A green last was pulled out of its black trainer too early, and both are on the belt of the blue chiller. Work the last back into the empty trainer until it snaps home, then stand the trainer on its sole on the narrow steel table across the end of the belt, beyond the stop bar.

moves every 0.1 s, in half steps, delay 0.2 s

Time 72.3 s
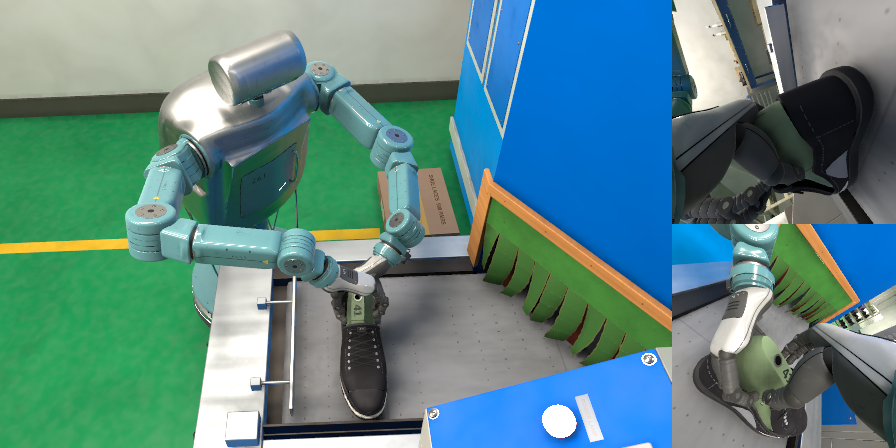C547 R507753418504600495600496500054t515512624i521581625m504582625e410702428 L508766421500550413600498499054t513488624i522418625m504420624e531739530

R503502495500496504500t500510500i500488500m500488500 L500514484499492513500e494502494
R505502496502496504500i500488500m500488500 L500514484499492513500
Rt500497500i500501500m500488500 L500514484499494511500
Rt501517496i500489496m500498498 L500514484
Rt503535488i499480492m500495496 L500514484499498502500
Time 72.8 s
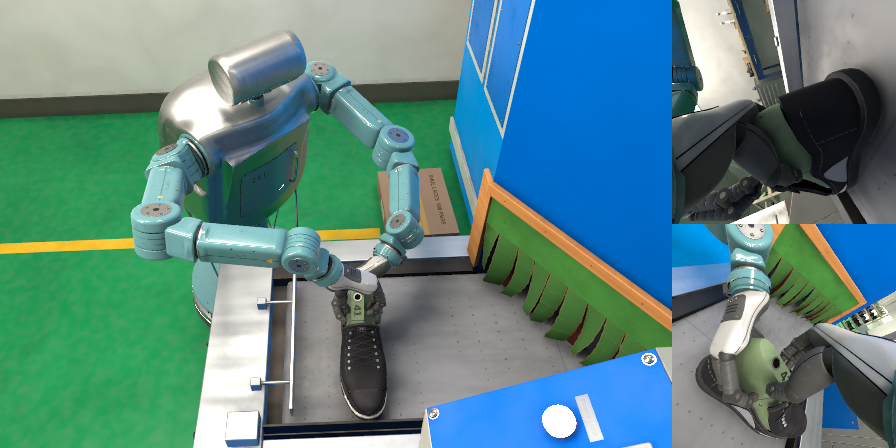C547 R508752418501600496600499504030t515521625i521568627m504565626e413703428 L508767421500549413600506504054t509489624i523420625m505419624e532739532

Rt505547479i499472488m501490493 L500514484499500497500
hold
Rt505545479i499470488m501486494
hold
hold
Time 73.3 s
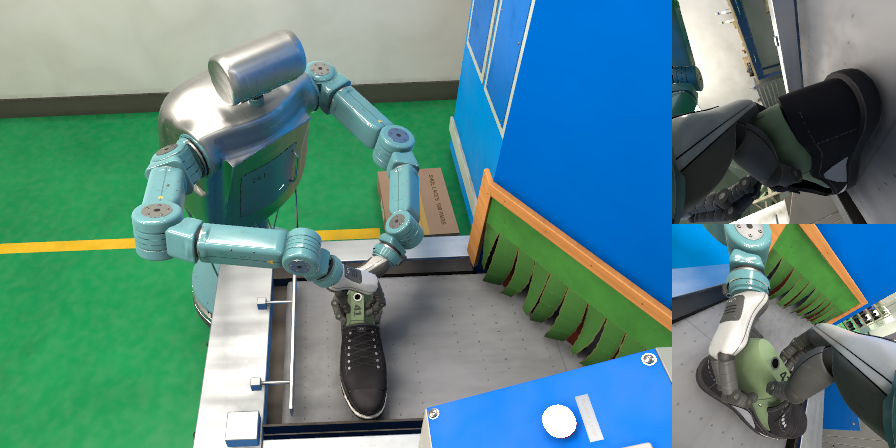C547 R507752418501600496600499504027t515524624i521567625m505565625e412703428 L508767421501549413600505503054t509489624i523420625m505420624e532739532

R503508495i499470487 L500512484t507462492i498523496m500512498
R503512495 Lt502487499i499508499m500504499
R502514492 Lt500501500i500499500m500499500
R502518492 L502510485t500501500
R502520492 L501508487t500501500i500498500m500498500
R499524493 L501506487t500501500i500498500m500498500
R499526493 Lt501504499i500494500m500494500
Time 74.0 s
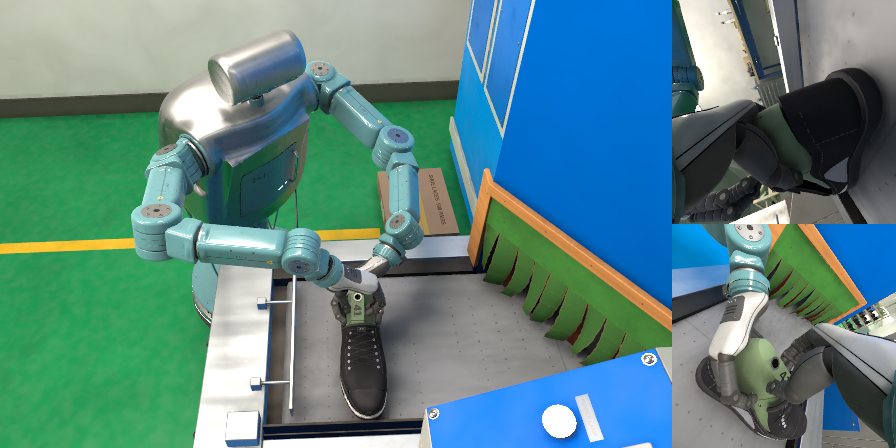C547 R508752418502600496600498504027t515524624i519566625m505565625e412703428 L508767420500548412600505503059t509492624i523418625m505418624e532739531

R499528493 L501506487t504509500i499490500m499489501
R499532493500500504500 L502504488t506514500i498486500m499485501
R501534494 Lt506515500i498488501m499487501
Lt505511499i499494500m500493500
R501536494 Lm500499500
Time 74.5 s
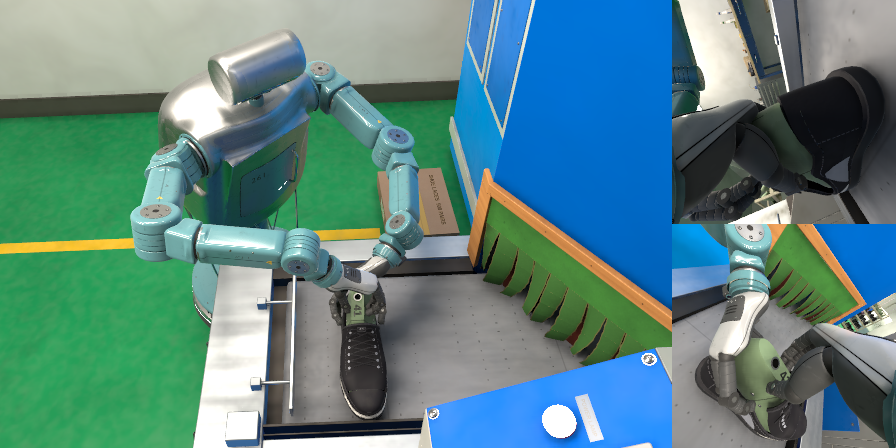C547 R508752419502600495600498504027t515523624i519566625m505565625e412703428 L508766420500547412600505503090t515507623i522402626m504402626e532740531

Lt502500501
Lt501497501
Lt500496502
Lt500494502
L501504489503498499500t500497501i500498500m500498500
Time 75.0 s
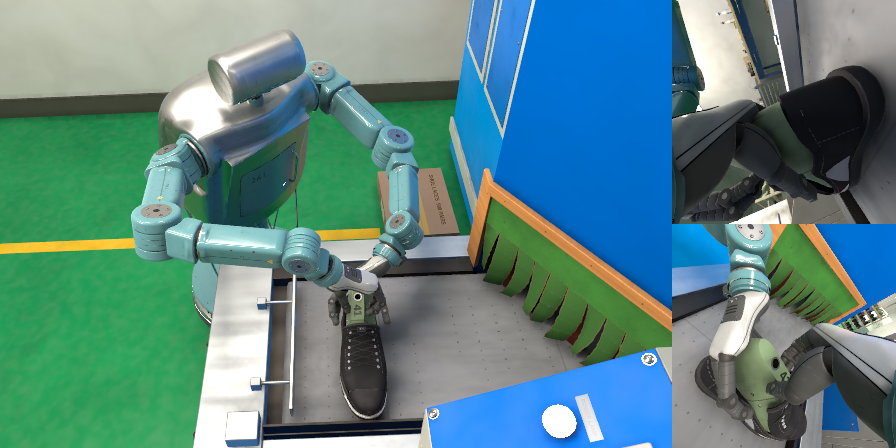C547 R508753419502600495600498504027t515523624i519565625m505564624e412703428 L508766420500547412600505503095t517511623i521401625m504401626e532740531

R501532494 L498508499507498488500t500497501
R502528492 L496512511509496475500t499497501
R500526491 L494516522510496471500t499497501
R500522491 L491518527509498473500t499496501
R500520491 L492522526509498473500e516444509
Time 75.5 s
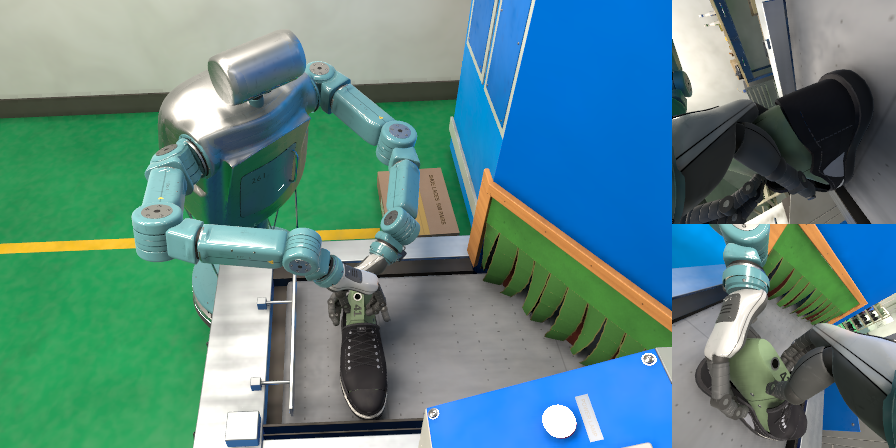C547 R508753419502600495600499504027t515523624i519565625m505564624e413703428 L508768423509550414599490504095t516509624i521399625m504399626e535734534

R500516491 L496522523508498474500
L497516514504498484500
hold
hold
hold
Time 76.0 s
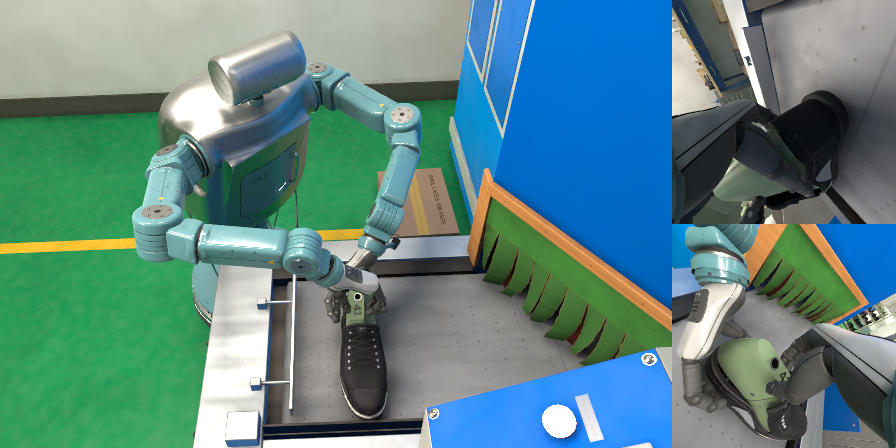C547 R508752419501600496600499504027t516523624i519565625m505564624e413703428 L507771428518551416596473504093t515507625i521399625m504399626e538725535

R502514492 L499502497t500501500i500506500m500505500
R502512492 L499500497i500512500m500511500
L498500496i500512500m500511500
R502510492 L497500498i500511500m500511500
L497502498i500498500m500512500
Li500501500m500508500
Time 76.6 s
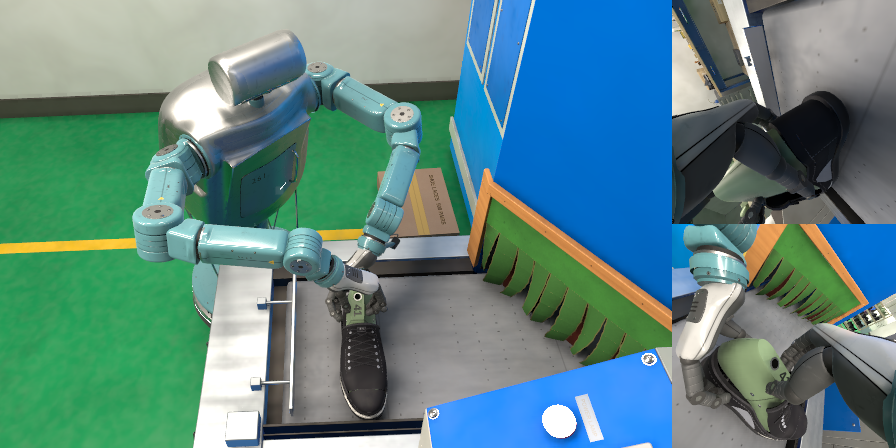C547 R508752419501600496600499504027t516523624i519565625m505564625e413703428 L507771428518551416596473504084t516510624i521409625m504411626e538724535

R503512490 L498502496t499486503i500508500m500501499
R505512491 L498502496t500473504i499517500m500504499
R505514491 Lt499481503i499511500m500503499
R505516491 L496502495t499490501i500510500
R502520492 L496504495t498492501i500511500m500505499
R502522492 Lt498490501i500512500
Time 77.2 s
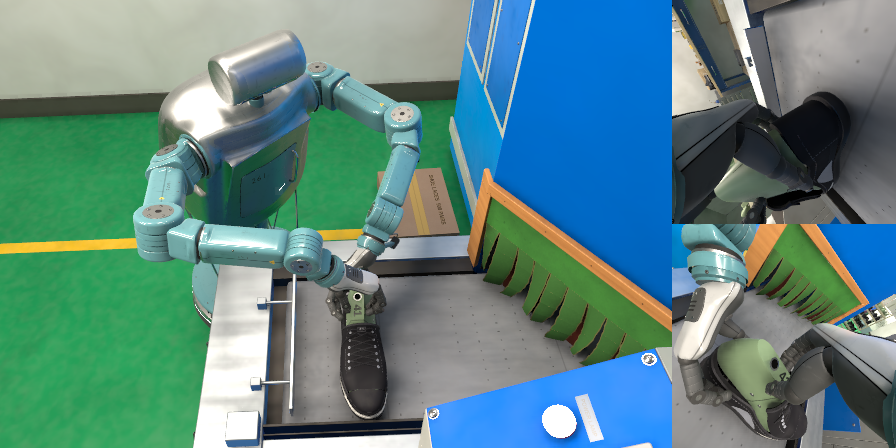C547 R508752418501600496600499504027t516522624i519564625m505563624e413703428 L507771429518551416596473504075t517502626i521410625m504413625e538725535

R503524490 L498504496t497488502
R503526490 L498506496t497486502i500512500
Lt498485502
Lt498483502i500513500m500504500
Lt499482502i500514500m500505500
Lt498482502
Lt498481502i500515499m501506499
Lt498480502i500516499
Lt498479502i500517499m501507499
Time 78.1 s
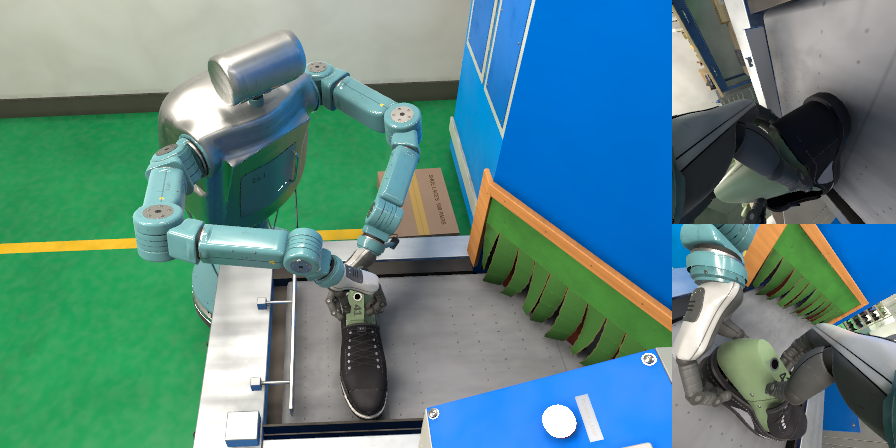C547 R508753419501600496600499504027t516522624i519564625m505563624e413703428 L507771429517551416596474504074t516502625i521412625m504415625e538725535

R502520492 L496506495503500495500t498478502
R500512491 L496506495502502492500t498477502i499518499m500507499
R500504491500496500500 L496506495501504489500t498476502i500519499
R500498491500492500500 L498508496501506487500t497475502i500520499m500508499
R499494490500490500500 L498508496502508485500t497474501i501521499m501508499
R500492491500490500500 L498508495502506485500t495473501i501522499m501508499
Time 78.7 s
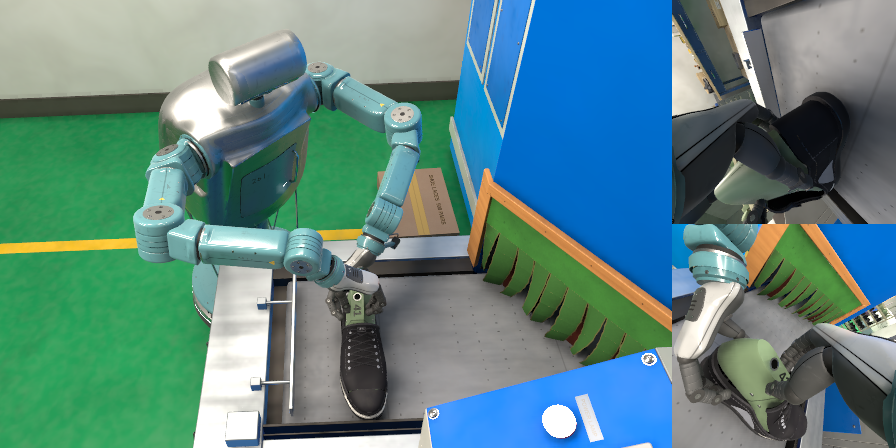C547 R508752418500600496600500507026t516522624i519564625m505563624e413704428 L506771429517550415595470501072t518501626i520412625m503415625e538724535

R505492491498492503500 L498510495502504488500t494473501i501523498m501509499
R511494493499496511500 Lt493474501i502524498
R512496495498500512500e530484512 Lt492472500i502525498
R508496493499504506500e518486508 L498510495t491471500m502509499
Lt490469499i502526497m502510498
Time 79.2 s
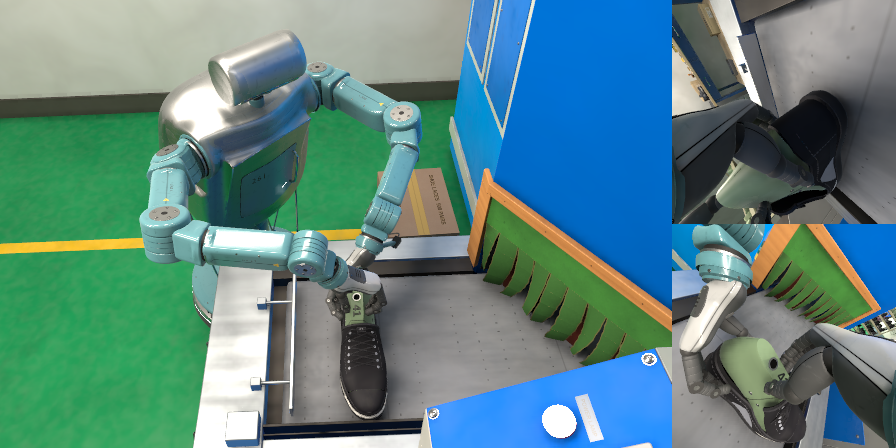C547 R508752418495600496599506513026t518521625i518564625m505562624e417703429 L507771429517549414594466499071t520499626i519412625m503416625e538724535

Lt489469499i502527497
Lt488469499i502528497m502511498
Lt488468498i502529496
Lt488467498m502511498
Lt487466498i503530496m502512498
Rt501548478 Lt487465498i503530496
R504498493497502501500 L498510496504502493500t487464497i502531496m501513498
R502502492497504501500 L498510495505502496500t487463497
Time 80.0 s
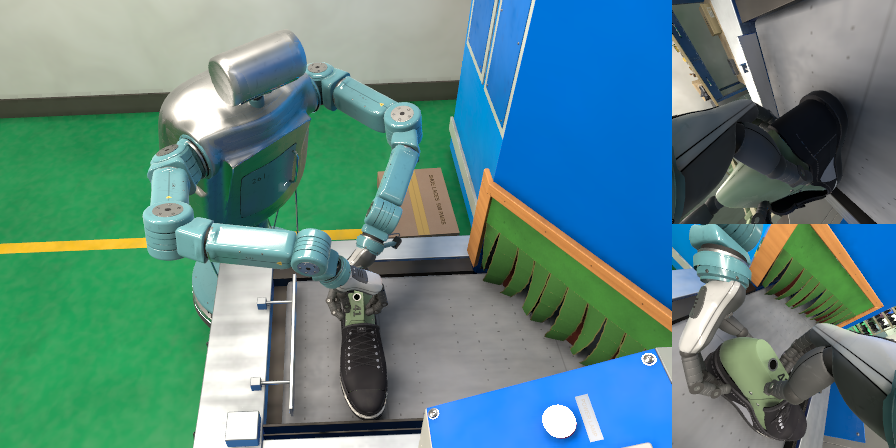C547 R508752418494600496599506511026t517521625i518563624m505562624e417703429 L506770429517549414594466499068t519497626i519412625m504416625e538724535

R500508491499504502500 L498510495504502500500t487461496i502532495
R500512488 L498508495504502500500t487461496i502533495m502514497
R500518488 L498508495504502500500
R500522488 L497510494503502502500
R500526488 L497510494503504502500
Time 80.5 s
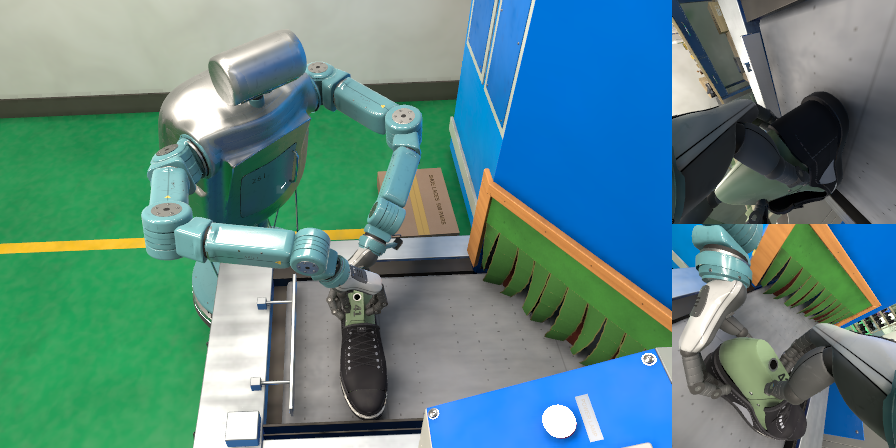C547 R508752418496600496599505510027t517521625i518563624m505562624e417703429 L507771429514550414596473500066t515495626i520412626m504416626e538727536

R500530488t504548478 L497510494503504502500
R498532487 L497510494503504502500
Lt494463497
hold
hold
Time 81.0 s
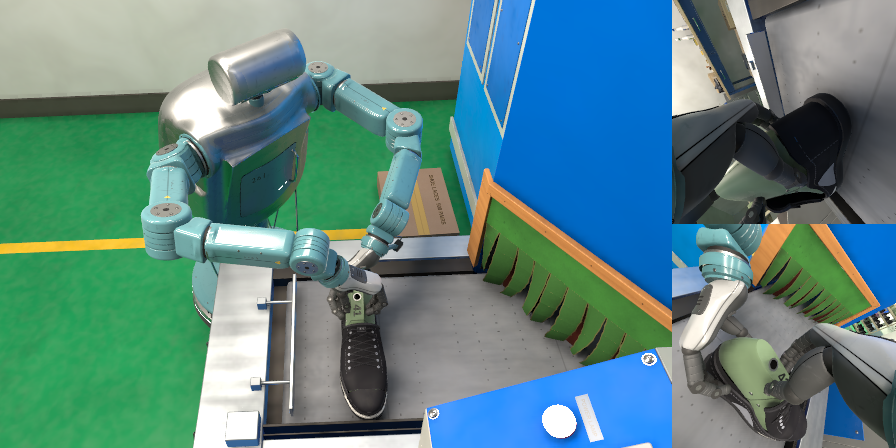C547 R508752418496600495599505510027t517521625i518563624m505562623e417703429 L507771429512550414597478501066t511495626i521413626m505416626e539730537

R501532487499504506500 L498508492t497478500i500520499m500509499
R502532488500506509500 Lt499496500i500503500m500502500
R502532488500506512500 L500506491t500501500i500499500m500499500
R505532487500506512500 L502504492i500499500m500499500
R503532486499506511500 L504504493t499500501i500498500m500498500
R501532487499506506500 Lt499500501i500498500m500497500
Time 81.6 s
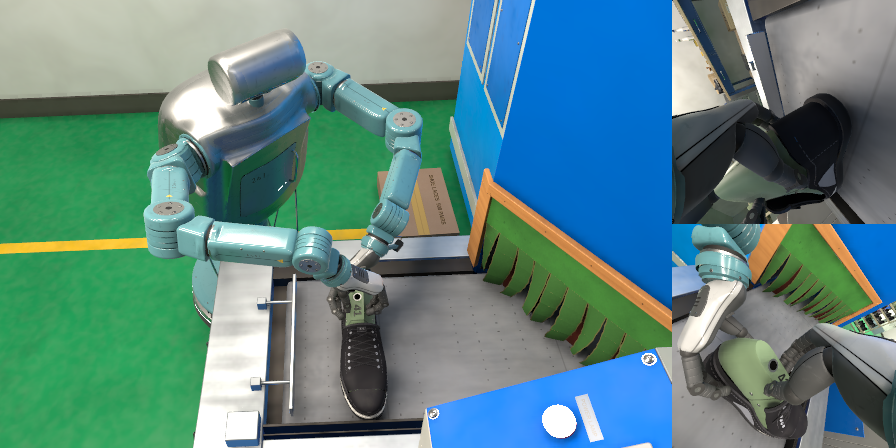C547 R509753418492600496599508507027t517520625i518562624m505562623e419702430 L507771429511551415597477499071t512499625i521411626m504414626e538730536

R498534487500504500500 Lt500506499i500489500m500489499
R495534488500502496500 Lt502507498i501487499m500482499
R494534490500502496500 Lt503509498m500486499
R494534490499502497500 Lt504509498i500498500m500494500
Lt502504499
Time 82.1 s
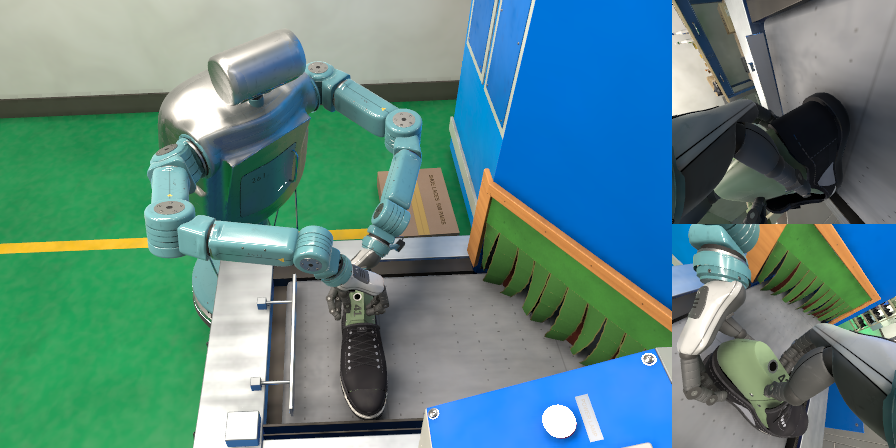C547 R509753418496600496600505505027t516519625i519561624m505561623e417703429 L507771429511551415597476498096t513509624i522397625m504397625e538730536

R496534491 Lt501500500m500501500
Lt500497501m500501500
Lt500496501
Lt500496501
hold
L503506495
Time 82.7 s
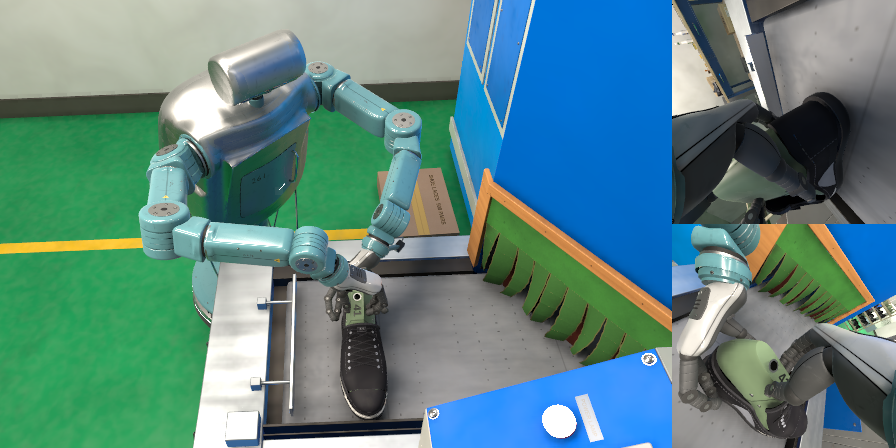C547 R508753419497600495600503504027t516520625i519562624m505562623e416703429 L507771429511551415597476498095t516509624i521399626m504397625e538730536

L504506493
L504506493
hold
hold
R499522490 L500502496499500493500
R499512493 L499500493500498484500
